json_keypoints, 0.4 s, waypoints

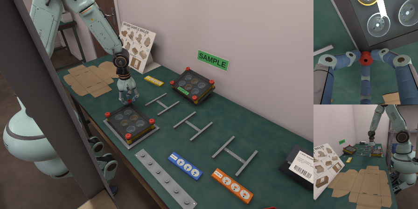R 299 -157 79, 1 0 -100, -61 79 0, 20, tips 0 -18 146, 16 9 146, -16 9 147. Base. Camera -68 -844 694, 48 59 -65, 75 -66 -4
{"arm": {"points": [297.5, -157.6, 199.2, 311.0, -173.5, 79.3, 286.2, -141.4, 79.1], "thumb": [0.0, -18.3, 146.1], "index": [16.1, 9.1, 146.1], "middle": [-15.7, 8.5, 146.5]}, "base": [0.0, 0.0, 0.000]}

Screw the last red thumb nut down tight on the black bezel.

{"arm": {"points": [297.6, -157.6, 192.3, 306.6, -167.7, 72.4, 290.8, -147.2, 72.2], "thumb": [0.0, -9.2, 142.1], "index": [6.0, 2.7, 141.0], "middle": [-3.4, 1.7, 140.4]}, "base": [0.1, -0.1, 0.000]}
